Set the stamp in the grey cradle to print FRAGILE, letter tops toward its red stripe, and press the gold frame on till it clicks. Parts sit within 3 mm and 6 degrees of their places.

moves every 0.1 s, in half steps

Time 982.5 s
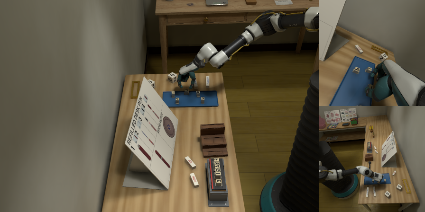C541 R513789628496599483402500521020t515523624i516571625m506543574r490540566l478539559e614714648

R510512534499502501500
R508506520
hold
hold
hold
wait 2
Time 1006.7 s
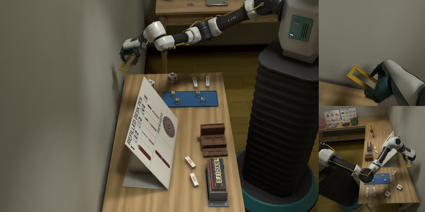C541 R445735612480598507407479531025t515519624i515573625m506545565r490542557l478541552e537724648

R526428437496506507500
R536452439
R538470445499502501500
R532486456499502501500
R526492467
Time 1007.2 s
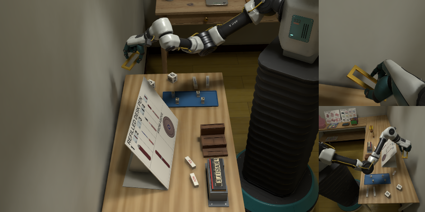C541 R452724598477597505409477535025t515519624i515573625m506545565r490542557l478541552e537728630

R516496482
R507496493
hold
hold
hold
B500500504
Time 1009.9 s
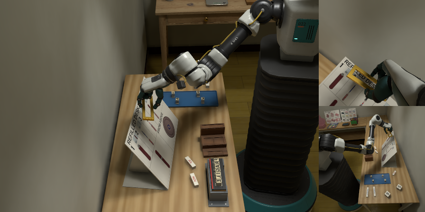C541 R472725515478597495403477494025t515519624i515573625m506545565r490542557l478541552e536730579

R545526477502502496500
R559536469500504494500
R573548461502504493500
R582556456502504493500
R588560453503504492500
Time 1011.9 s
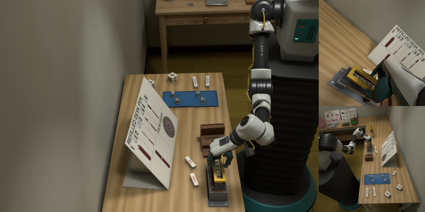C541 R538776482497600500400497502025t515519624i515573625m506545565r490542557l478541552e590743557

hold
hold
hold
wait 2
R501496504
hold
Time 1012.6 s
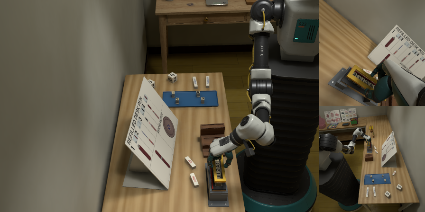C541 R538776482497600499400497502025t515519624i515573625m506545565r490542557l478541552e590743557

hold
hold
hold
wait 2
R501506499503500500500
R500516497504500499500
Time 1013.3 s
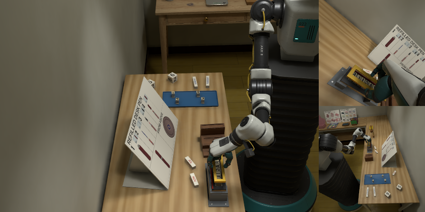C541 R538777482497600501400497502025t515519624i515573625m506545565r490542557l478541552e590743557

R499516499
R500508500
R503502500
R504504502
R504506502
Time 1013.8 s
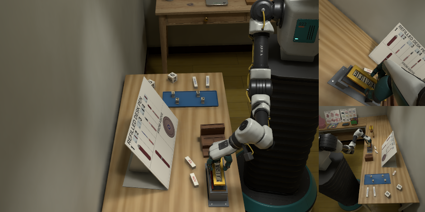C541 R538780482498600501400498502025t515519624i515573625m506545565r490542557l478541552e590743556

R503508503
R501510501
R501512501
R501512501
R501508501
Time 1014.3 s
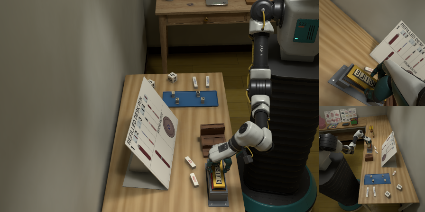C541 R537784482498600501400498502025t515519624i515573625m506545565r490542557l478541552e589743557

R503504503
R503500503
hold
R503496500
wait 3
Rt500504500i501496500
Rt501500500i500499500
Rt500498500i500502500
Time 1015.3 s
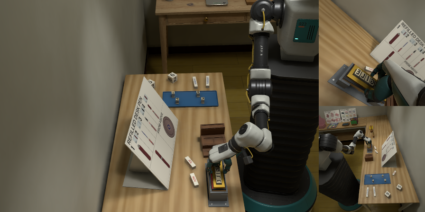C541 R538784482498600501400498502026t515518624i515574626m506545565r490542557l478541552e589744557

R501498501t500497500i500503500
hold
Rt500499500i500502500m500500502r500500501l500500501
Rm500499505r500500502
Rm500499507r501497504l501498505
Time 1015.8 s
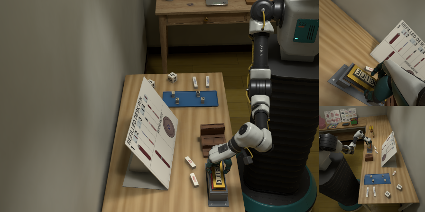C541 R537785482498600501400498502029t515516624i515577626m506544568r490542559l478541553e589744557

R503490503r500499506l501498505
R504480502m500500504l500500503
R504478502t500503500i500497500m500500503r500500504l500500503
R503482503t501507499i501492499m500500501r500500501l500500501
R503488506t500502500i500497500m500500501r500500502l501499502
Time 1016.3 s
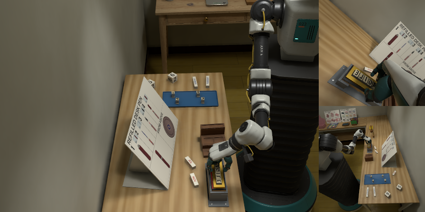C541 R538781482498600501400498502022t515520624i515572625m506543574r490540565l478539559e590743557

Rt500505499i500494499m500500499r500500499l501500500
Rt500500501i500499500m500500501r500500501l500500501
Rt500505500i500494499m500500499r500500499l500500499
Rt500503500i500497500m500500501r500500501l500500501
Rt500504500i500497500
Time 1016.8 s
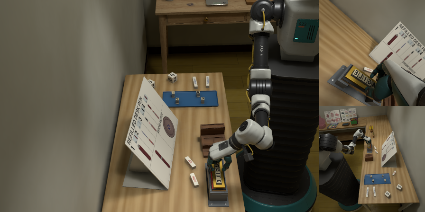C541 R538781482498600501400498502015t515525624i515568625m506543574r490540566l479539560e590744557

Rt500501500i500501500
Rt500505499i500495499m500500499r500500499l500500499
Rt500501500i500499500m500501500r500500499l500500499
Rt500504499i500496499m500500499r500500499
Rt500498501i500503501m500500501r500500501l500500501
Rt500502500i500498500m499500500r500500501l501500500
Rt500506499i500494499m500500498r500500498l501501498
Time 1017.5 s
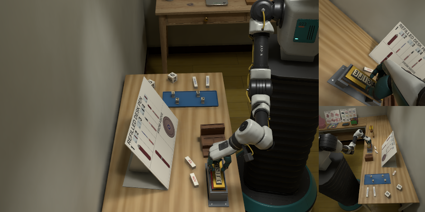C541 R538781482498600501400498502011t515528624i516565625m506543574r490540566l479539559e590744557

Rt500502500i500499500m500501500r500500499l501500500
R501498501t500498501i500503501m500500501r500500501l500500501
R501502501t499496501i499504501
R501506501t500497500m500500501
R501506501t500499500
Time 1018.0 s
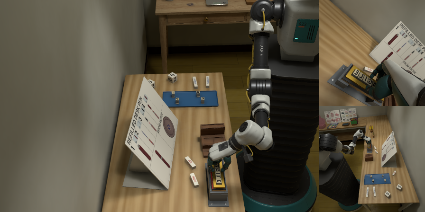C541 R538783482498600501400498502013t515527624i515567625m506543574r490540566l479539560e590744557

R501504501
Ri500499500
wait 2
R503510503
R503518503
R503524503
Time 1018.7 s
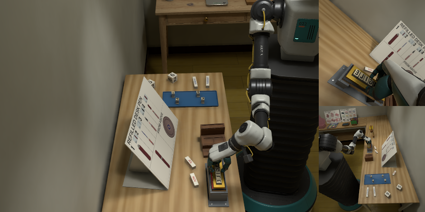C541 R537783482498600501400498502014t514526624i515567626m506544574r490540566l479539560e589744557

R503524503
R503526503t502502500
hold
hold
Rt503502500
Ri501498499
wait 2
Rt502505499i501493499m500500499r500500499l500500499
Rt502509498i502489498m500500497r500500497l500500497
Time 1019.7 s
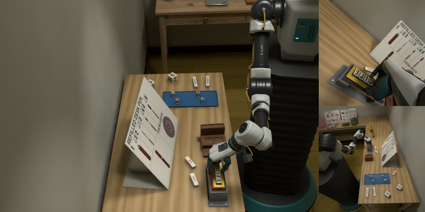C541 R537783482498600500400498502014t514526624i515568625m506544574r490540566l479539559e589743557

R504518502t502511498i502487498l501500497
R504508502i502488497m500500497r500500497
R504500502t501510498i501490497
R504494502t501503499i500497499m500500501r500500501l500500501
R504492502t501493500i500508500m500500502r500500502l500500502
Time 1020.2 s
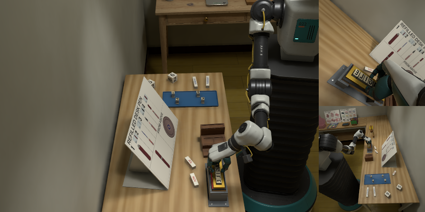C541 R537783482498600501400498502014t514526624i515567625m506544571r490540563l479539557e589744557

Rt501490500i500511500m500499503r500500502
Rt500490500m500500502r500500502l500500502
Rt500495500m500500502
hold
hold
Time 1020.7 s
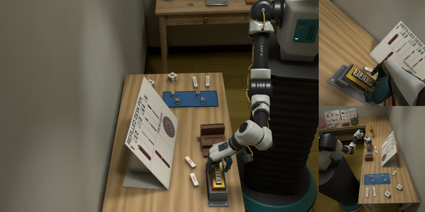C541 R538783482498600501400498502030t515516624i515578625m506543574r490540566l479539559e590744557

R503502500
R504508502
R503512503
R503508503
R501502501
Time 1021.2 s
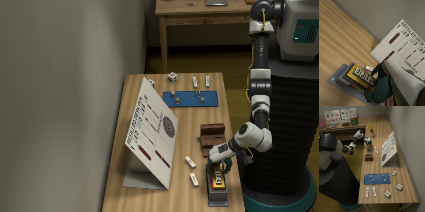C541 R538785482498600502400498502030t515516624i515578625m506543574r490540566l479539559e590744557

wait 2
Rt500505500i500495500
hold
Rt500505500i500495500
Rt500499500i500499500
Rt500503499i500495499m500500499
Rt500508499i501491499m500500497r500500497l500500498
Rt500511498i501488498
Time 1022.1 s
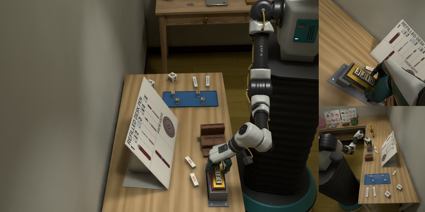C541 R538785482498600501400498502024t515520624i515574625m506543573r490540565l479539559e590744557

R501494501i501489498m500500497r500500497l501500497
R501492501t501512499i501488498m500500497r500500497
R501490501m500500497r500500497l501501498
Rt501512498m500500497r500500497l500500498
Rm500500497r500500497l500500498
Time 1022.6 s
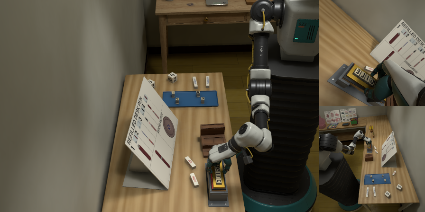C541 R538785482498600502400498502023t515520625i515573625m507544568r490540560l479540555e590744557

hold
Rm500500497r500501498l500501498
hold
hold
R503496500t500506499i501494499
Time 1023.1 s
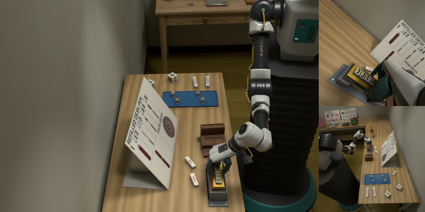C541 R538785482498600501400498502023t515520624i515573626m507544564r490541558l479540552e590744557

Rt500500501i500499500m500500501r500499501l500499501
Rt500498500i500502500
Rt500496500i500504500
Rt500490499i500510499m500500503r500500502l500500502
R503496503i500509500m500500505l500500503
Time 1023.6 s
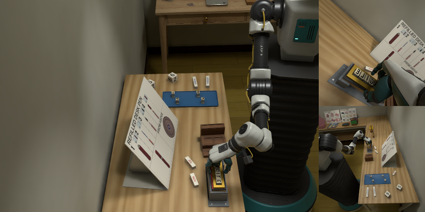C541 R538784482498600501400498502035t515512624i515581625m507543567r491540560l478540554e590744557

R503490503t500494500m500500506r499501504l500500504
R503480503m500500505l501500504
R501460501m500500504r500501503l501499502
R501438501t500501500r500500502l500500502
R503420500r500500502l500500501
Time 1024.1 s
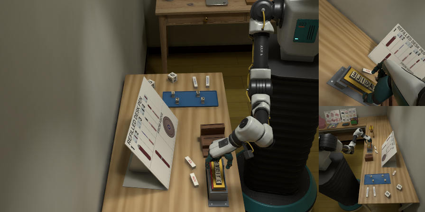C541 R538776482498600501400498502040t515509624i515585626m507543574r490540564l479539559e590743556

R503414500r500500502
R503420500
R503438503
R501458501
R501474501
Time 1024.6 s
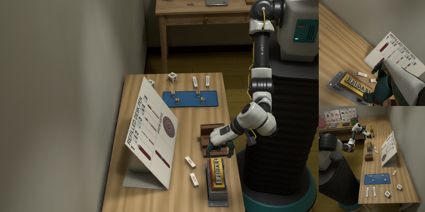C541 R538761482498600501400498502040t515509624i515585626m507543574r490541566l479539559e589740553

R501486501
hold
hold
hold
hold
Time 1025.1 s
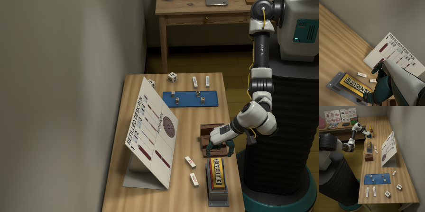C541 R538760482498600501400498502040t515509624i515585626m507543574r490541566l479539559e589739552

hold
hold
hold
hold
hold
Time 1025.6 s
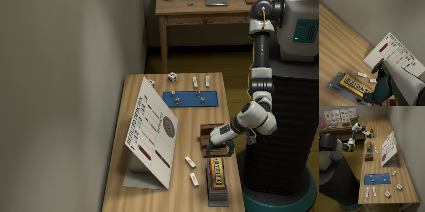C541 R538760482498600501400498502040t515509624i515585626m507543574r490541566l479539559e589739552

done
